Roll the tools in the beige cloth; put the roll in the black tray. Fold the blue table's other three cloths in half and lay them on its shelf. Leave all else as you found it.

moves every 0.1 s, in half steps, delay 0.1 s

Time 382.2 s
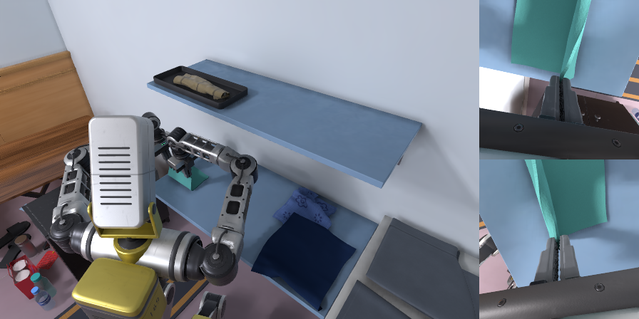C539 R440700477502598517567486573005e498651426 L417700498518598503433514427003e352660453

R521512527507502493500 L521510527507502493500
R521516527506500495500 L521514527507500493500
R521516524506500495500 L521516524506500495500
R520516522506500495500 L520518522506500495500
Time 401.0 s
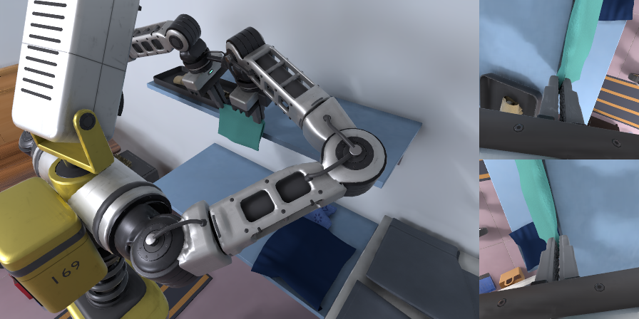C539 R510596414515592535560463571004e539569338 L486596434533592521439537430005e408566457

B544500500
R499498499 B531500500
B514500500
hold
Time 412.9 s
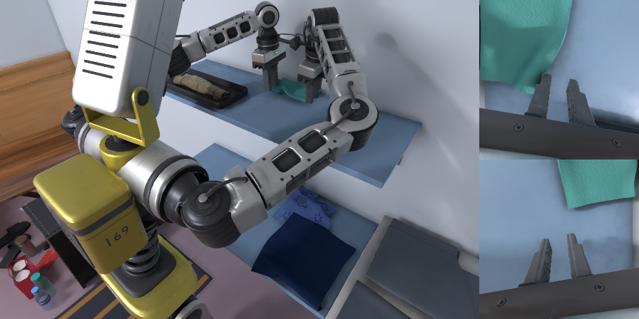C539 R549598443506598516565484574022e547572368 L522603472510599501436507424023e449572459

R503498497
hold
hold
L496500493501500499500
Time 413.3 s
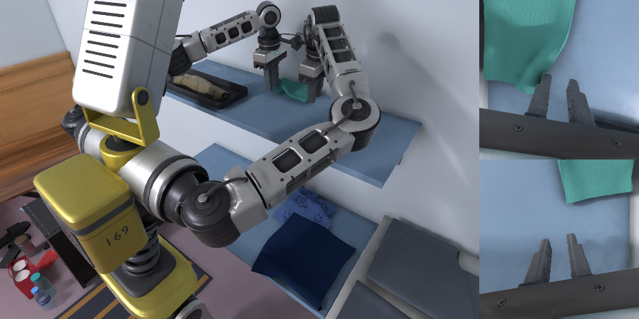C539 R549597442507598516564483575022e548572366 L522602472510599503436508424023e450571457

L490500485504502499500
L485498484507502496500e470492524
L485496486507500493504
L492486491507500493500
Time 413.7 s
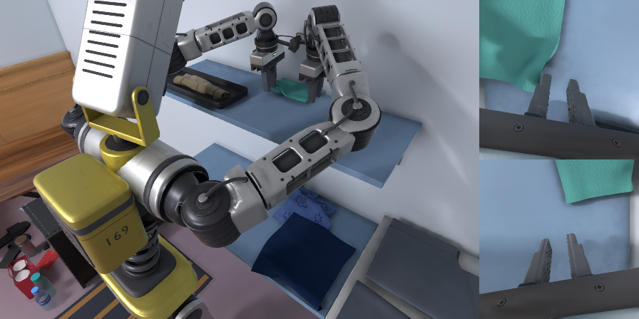C539 R549597442507598516564483575022e548571366 L520602469512599507436513424023e446571461

L500474500507500493505
L505472506507500493500
L509480510507500493504
L516488518506500495500
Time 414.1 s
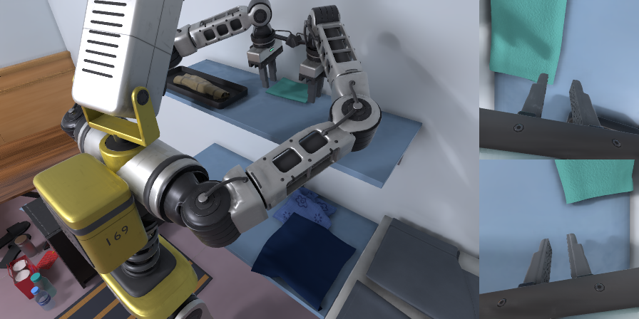C539 R549598442507598516564483575022e548571366 L520597470517598513437521425035e442568462

L519494521504500496500
L512498513
hold
hold
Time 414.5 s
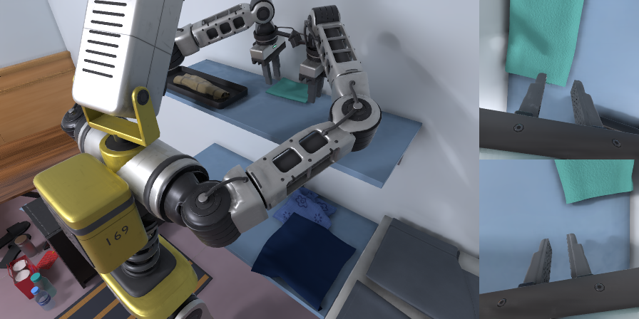C539 R549598442507598516564483575022e548571366 L523596473520597515437524426035e444568461

hold
L497510503497498503494
L495522507495498507488
L494530508494500508500
L495534507494500508500
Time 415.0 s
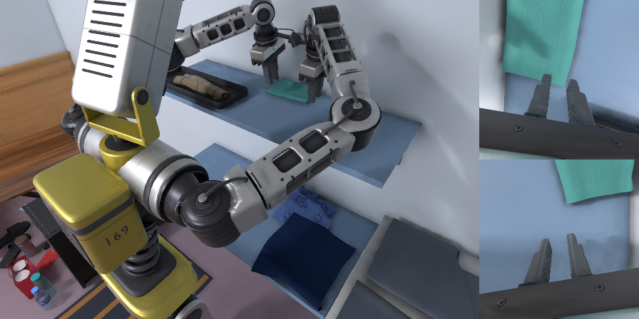C539 R549598442507598516564483575022e548571366 L522598474517598514437522425023e445569461

L497532505
L498528504
L499520501
L500514500500500500497
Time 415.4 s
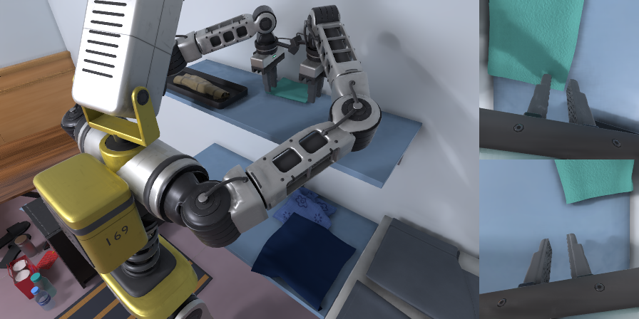C539 R549598442507598516564483575022e548571366 L521605475514598511437517424023e445572462

hold
L500502500
hold
hold
hold
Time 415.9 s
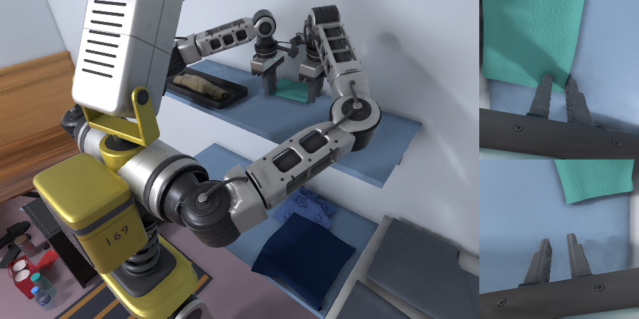C539 R549598442507598516564483575022e548571366 L521607475514598511437517424020e445573463

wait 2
L500504500
L501506501
L501506501
hold
L501506501
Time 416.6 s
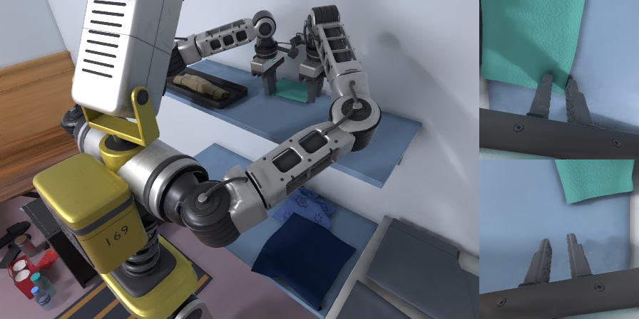C539 R549597442507598516564483575022e548571366 L521608475514598511437517424020e445574463

L501506501500500500495
L503504503
L504504504500500500495
hold
L503504503500500500497
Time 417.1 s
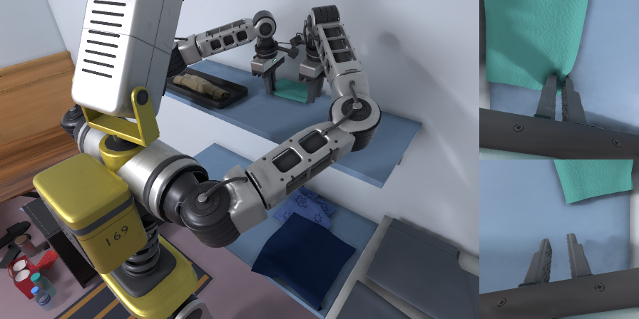C539 R549598442507598516564483575022e548571366 L522608475514598511437518424009e445574463

L504504504
L504504504499500501500
L504504504
hold
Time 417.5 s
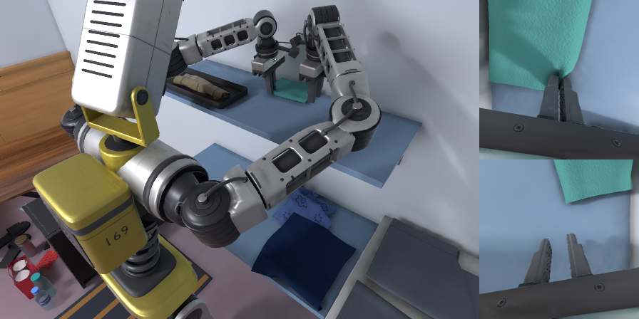C539 R549597442507598516564483575022e548571366 L522607476514598511437517424005e446574462

hold
L501504501
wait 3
R498502513 L501504501499500499500
R498504525 L501504501497500497500
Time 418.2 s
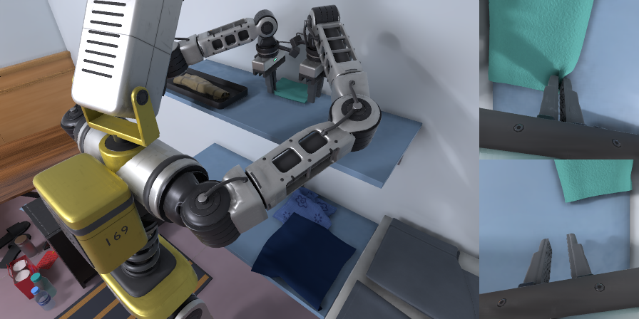C539 R549597442507598516564483575022e548571366 L523607476514598511437517424005e446574462

R496506538 L501502501496500496500
R493508543501502499500 L501502501495500494500
R490512540 L500502500493500493500
R492512534 L500500500493502493500
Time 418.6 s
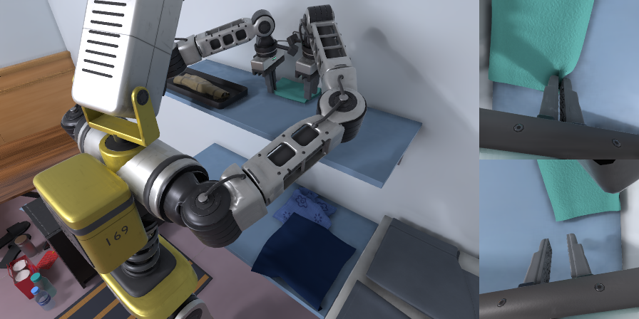C539 R548599450507598517565482574022e544571373 L523607477518598508438517424005e445574463

R493514528 L500500500493502493500
R493518525 L500500500493500493500
R493518517 L500500500495500494500
R497518508
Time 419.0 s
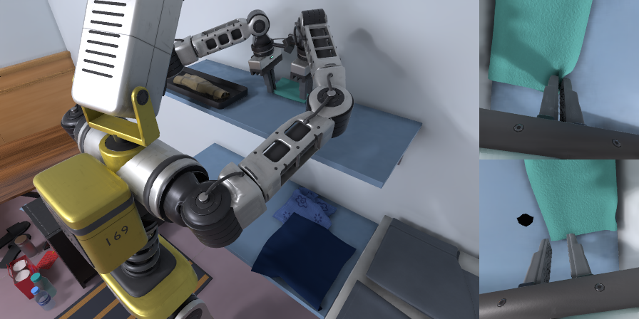C539 R546602456508598517565482574022e540572379 L523607476524597503438517423005e442576466

R500518503
R500514500
R499508501
hold
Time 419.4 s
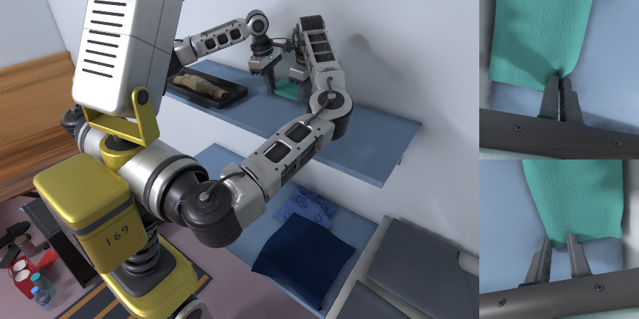C539 R546606457508598517565482574022e540574379 L523607477524597502438517423005e441576466

hold
R501500499500500500497
hold
R499500499499500501500
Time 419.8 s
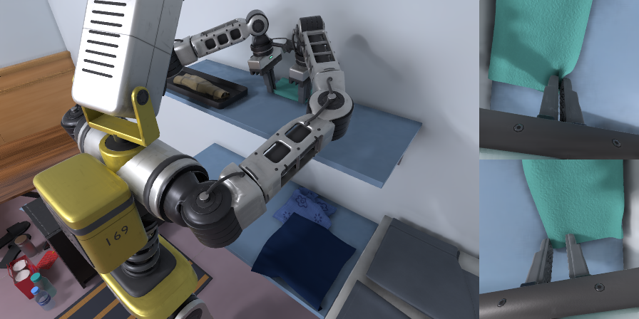C539 R546606457508598517565482574019e540574379 L523607477524597502438517423005e441576466

R497500500497500503503
R494502500
R494502500499498501500
hold
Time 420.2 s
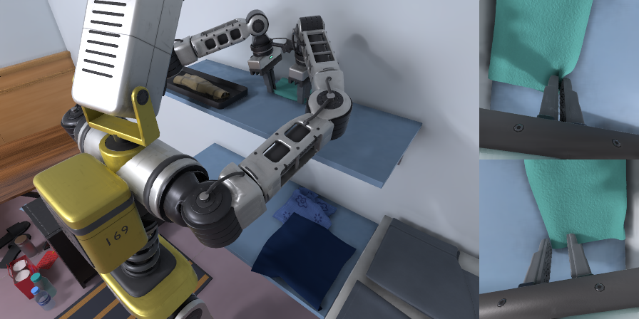C539 R545606457506599516565484574022e540574380 L523607477524597502438517423005e441576466

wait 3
R500502500
hold
R500504500
hold
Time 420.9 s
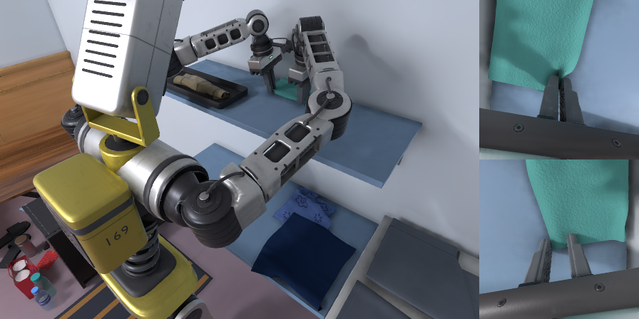C539 R545607457506599515565484575022e540574380 L523607477524597502438517423005e441576466

hold
R500502500
R501504501500500500494
R503502503
R503502503500500500490
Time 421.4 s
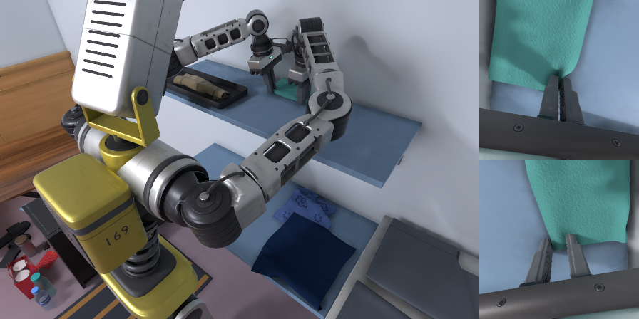C539 R545607457506599515565484575016e540575380 L523607476524597502438517423005e441576466

R503502503
R504502504500500500497
R504502504
R504502504
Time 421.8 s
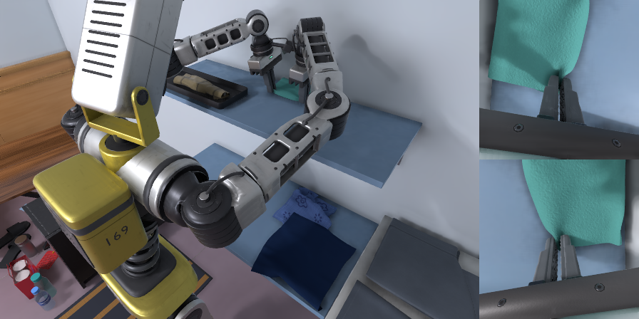C539 R546607458506599515565484575007e540575380 L523607476524597502438517423005e441576466

R504504504
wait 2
R501504501
hold
R501506501
hold
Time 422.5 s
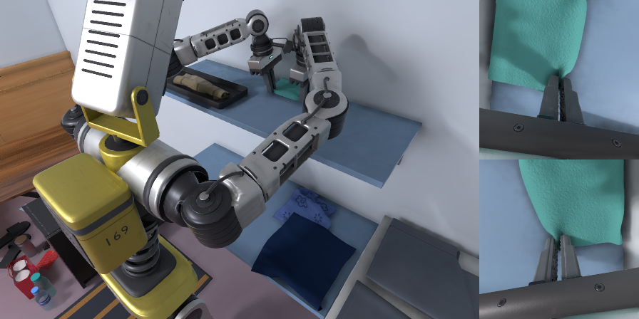C539 R546607458506599516564484575007e539575381 L522607476524597502438517424005e441576466

hold
R501502499 L499500499
R499498496 L497496497501498501500
R493496493503502500500 L495492494
R489492488506502500495 L491492490501500501500
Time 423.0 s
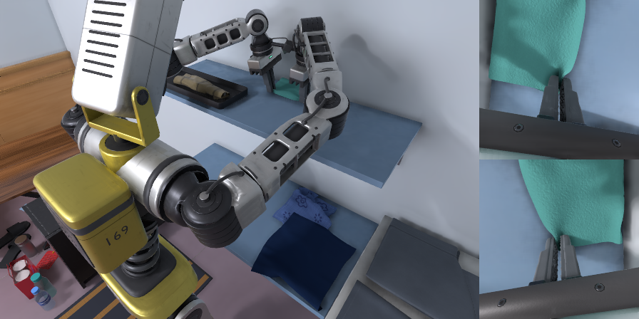C539 R546607458506599516565484575006e539575381 L522606476524597503439517423005e441576466

R485490484506500500500 L485492484504500499500
R483490481506500498500 L483492481506498498500
R484490482507500496500 L484492482507498496500
R487490485509500495500 L488490487507498496500
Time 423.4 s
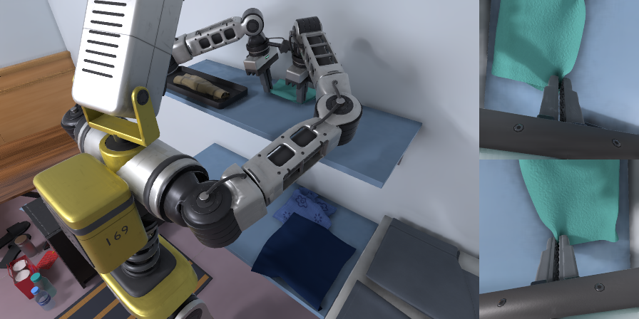C539 R542605454508598521565479573003e543575375 L519605472525597507439521423005e438575468

R495484494509502495500 L496484496509498495500
R503476503507502493500 L503476503509500495500
R507474507506500495500 L505476506506500495500
R507478507504500496500 L505480506504498496500
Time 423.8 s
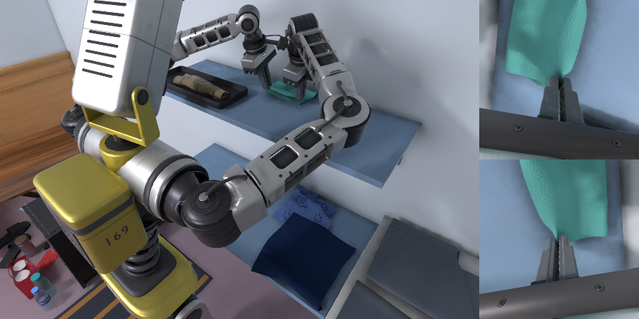C539 R542601453512596526564472571003e545573372 L518601472528595513441528424005e435573469

R504488504503500497500 L504488504503498497500
hold
R500500500501500499500
hold
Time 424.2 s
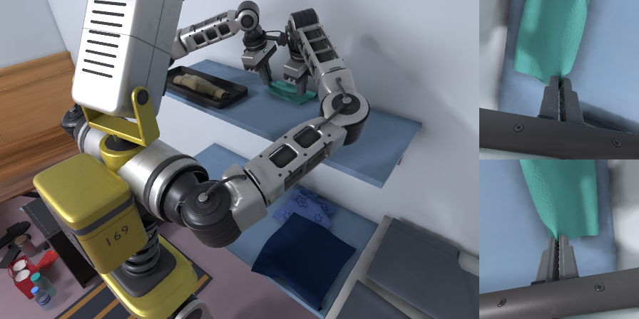C539 R542599454513595528564470571003e545572372 L519598472530594515442530424005e435572469

hold
R501490504503500497500 L502490506504504499500
R504480507506502495500 L505476512509508495500
R505472512512502492500 L509466516512512492500
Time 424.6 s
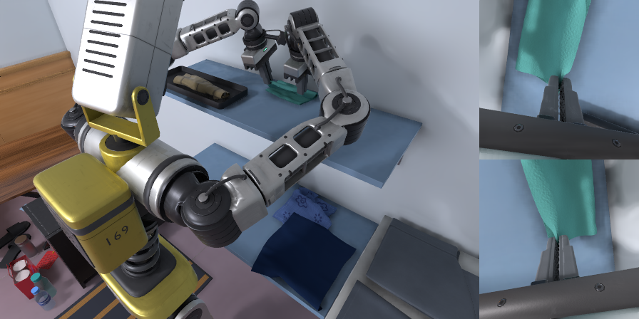C539 R543597455515594530564468570003e545572372 L519597473531594516441533426005e435572468

R508468515515502490500 L512460519515514492500
R510470515513504491500 L516464521512512492500
R515476516510506491500 L519470521510508491500
R516480521508506491500 L521474524510506491500e503486492
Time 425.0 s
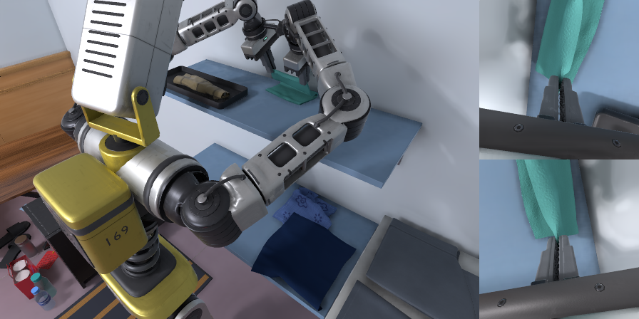C539 R545591457522590538563457565003e544569371 L522589478538590522437543435005e435569467

R517482522509506489500 L523478525509506492500
R520484522512508489500 L525482526509508489500
R524486524512508489500 L527484527511508488500
R523490523509506489500 L525490526509506489500
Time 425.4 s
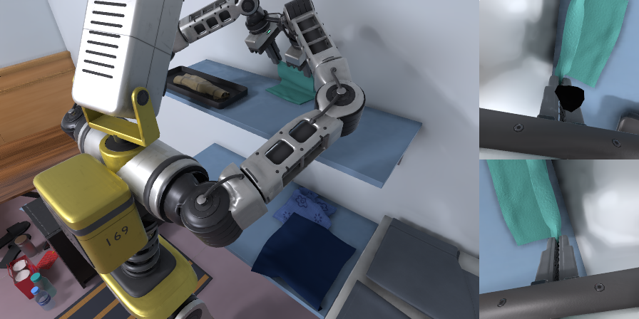C539 R549587462531585543563448558003e542567373 L528584483546585526437552442004e436567466

R520494520508506491500 L524496524508506491500
R517502517506504492500 L523504520506504492500
R515508514 L520512517503500495500
R512512511503500497500 L519518515503500497500
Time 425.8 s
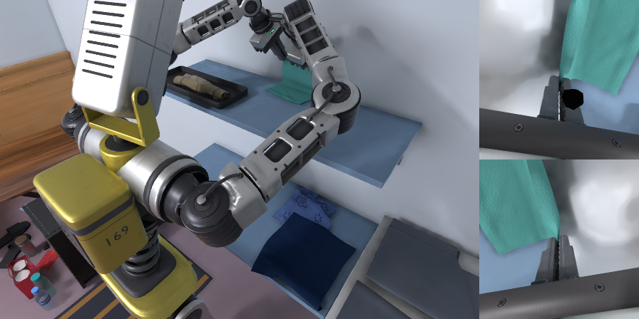C539 R553586467538581546561441553003e541567374 L533584488552580528439559447004e438569465

R509512508503500497500 L513522512503500497500
R504512502 L507520505501500499500
R496512496500500503500 L496518498497500503500
R487512488494500508500 L487514488494500508500
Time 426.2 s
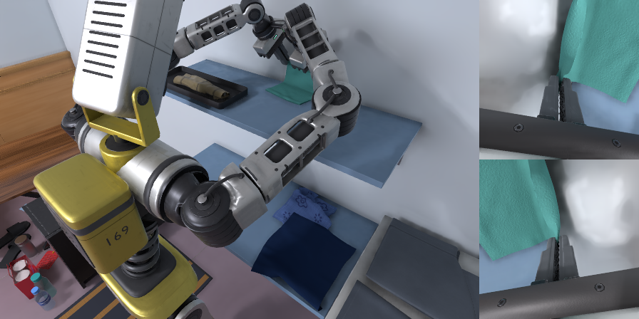C539 R555589468538580547561440552003e542569375 L535588490553580529439560448004e439571466

R481512485489500512500 L481510485491500511500
R486506491492500509500 L487504488494500508500
R495502497 L495502497
hold
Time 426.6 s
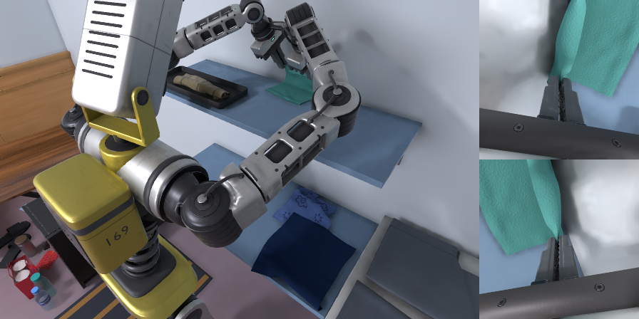C539 R552591466533584542564447555003e542569375 L532590488548584525436553445004e439572466

hold
L500500500
R497504497499500501500 L497502497497500503500
R493508493496500504500 L493506493494500505500
R487512488494500508500 L487512488491500508500
R481518485489500512500 L481520485489500512500
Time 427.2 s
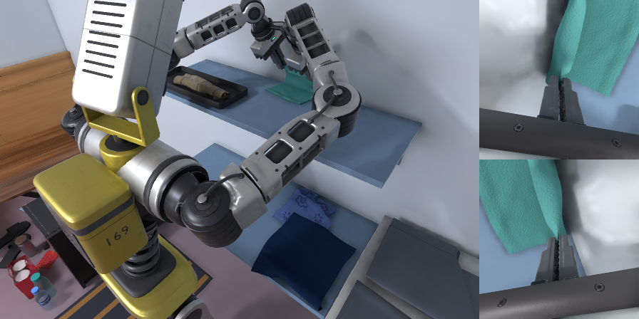C539 R551592465532586541565449556003e542569375 L531591487546585524435551444004e440572466

R481522485488500513500 L480522483488498513500
R482520486488500513500 L484522485488500513500
R487518488488500513500 L487520488488500513500
R489520491488500513500 L488520489488500513500
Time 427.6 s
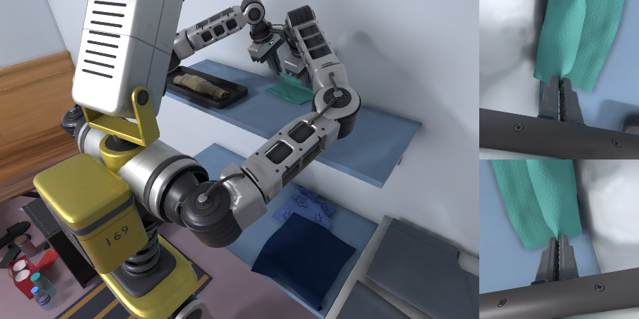C539 R547596461523591534569460560003e542571375 L527595484538591516431540440004e440573466

R491522492488500513500 L491522492491500514500
R492520491488502513500 L492522494491500514500
R493518493488500513500 L491520492488500513500
R492518494488500513500 L491518492488500513500
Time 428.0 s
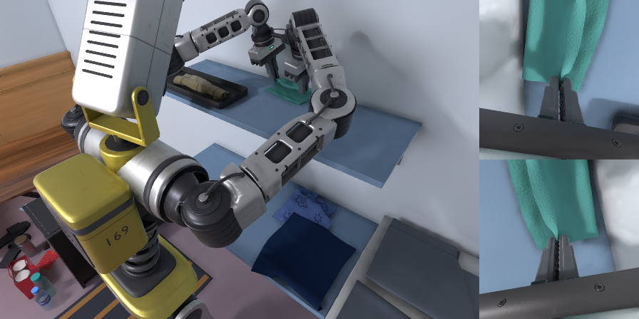C539 R545600459514596525573473563003e541572378 L525600482528596508427527437004e444574464

R492520494489500512500 L492520494489500512500
R492520494489500512500 L492520494489500512500
R495516494491500511500 L493516493491500511500
R496512496494500508500 L496512496494500508500
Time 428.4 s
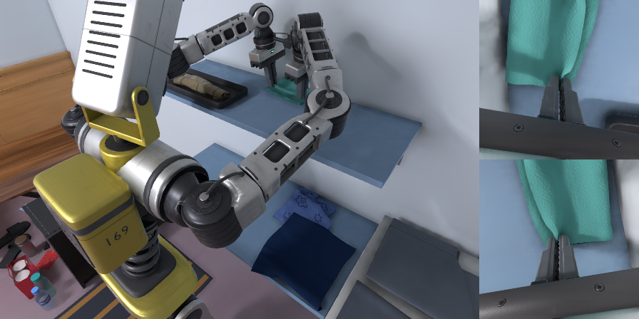C539 R543605458504598517575486565003e539574381 L523604480519598499425514435004e448575461

R497506497497500505500 L497508497495500507500
R499502499497500503500
hold
hold
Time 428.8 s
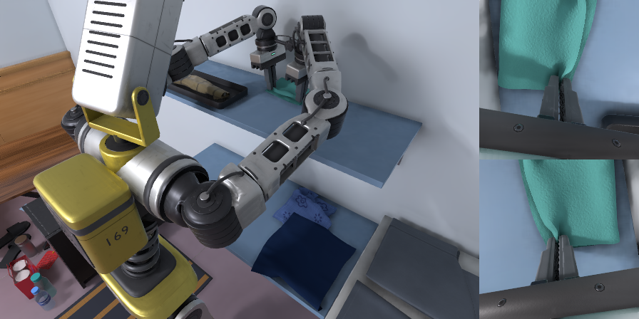C539 R543606457500599514575491565003e538575382 L523606479514599496425508435004e450575459

hold
R499500501498500504510 L499502501499500501504
R499500501495500507500 L499502501497500505509
R497500500495500507500 L497500500497500505500
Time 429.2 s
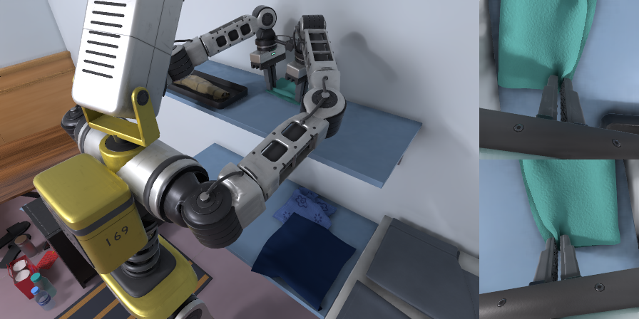C539 R542606457498599512576493565013e538575382 L522606479513599495425507435014e450575458

R497500497497500505507 L496500496497500503507
R493500495497500503500 L493500495496500504500
R492500494497500503505 L492500494497500505505
R495496494 L493496493
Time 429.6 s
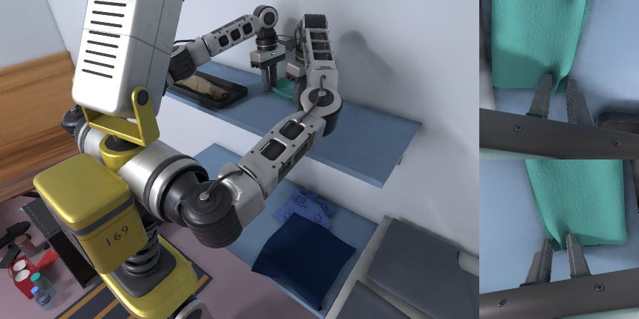C539 R541606457495599509576498565025e537575384 L521606479510599492424502435026e453575456

R496492496 L495492494500500500500
R496482496503500497500 L496482498502500496500
R499470493508500491500 L497468497508500491500e475482520
R504458486514496485500 L495458491514496485500e454478533
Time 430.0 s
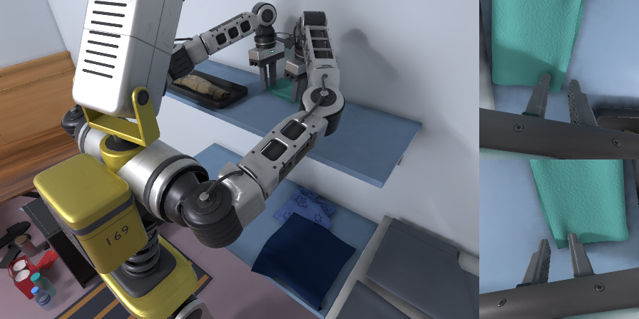C539 R540603456496599511576496565025e537574383 L520603478511599494424504435025e451574457

R504454480517492483500 L491456487517492483500
R504458478518492481500 L488460484518492481500
R504468478515492484500 L491466484515492484500
R504482486509496492500 L494480490508496491500
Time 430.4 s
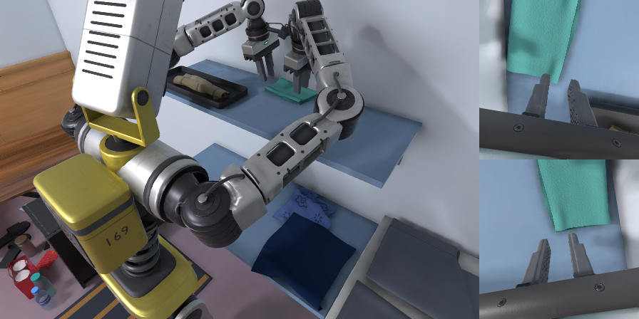C539 R541594451508597524570477567025e543570374 L518594475524597508430523433025e440570465

R502494496
R501500501500500500500 L501502501500500500500
hold
R499500496500500500504 L499500496501500501504
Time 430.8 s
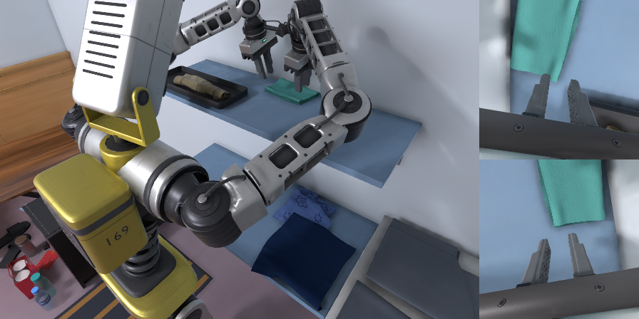C539 R542592450510596526569474567025e545570371 L518593474527596510431526432025e437569466

R500498476496498498500 L493498483501496504500
R504498451492496499500 L485496465501492510500
R509496420486494499500e523488448 L477496440500490516500
R510494400482492497503e520468423 L471496425500488518503
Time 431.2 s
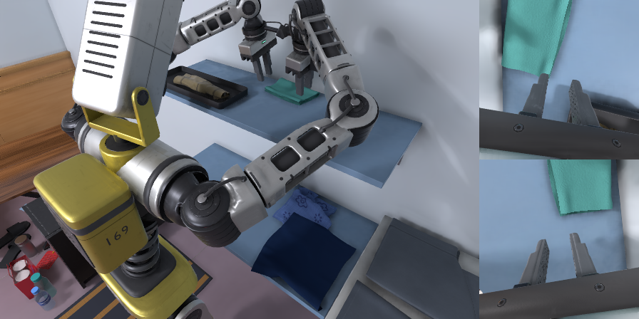C539 R542592443511597522568477570029e547570367 L515592468521597512433523430029e438568465

R508494394483492499500e518466415 L467496420500490516500e500468484
R504500395486496502500e515476412 L467498420498492513500e490458482
R502506394488498505500e516488409 L465506419492496509500e488466487
R502510394491500508500e515504412 L467510417491500508500e492484494
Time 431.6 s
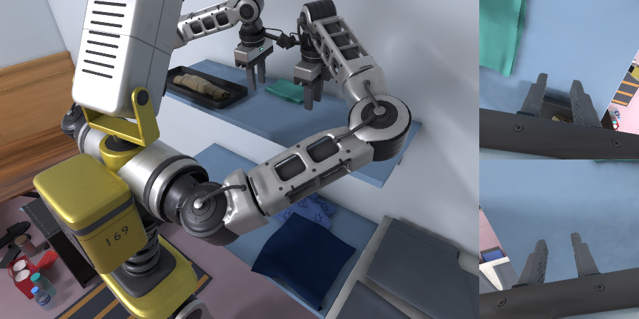C539 R544592419510599512564484575032e551564349 L508592451510599512436516425032e437562462

R500510412491500508500e509506425 L472510432493500507500e499494499
R500508436494500505500e502500445 L480508451494500505500e501498499
R498504467e499498469 L489504475
R499502490
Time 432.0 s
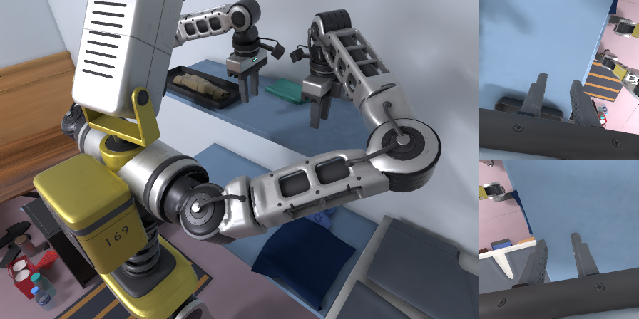C539 R544594402506600508564490576032e553564332 L503594437506600508435509424032e436559461

R500500500499500501500
hold
hold
B499500504
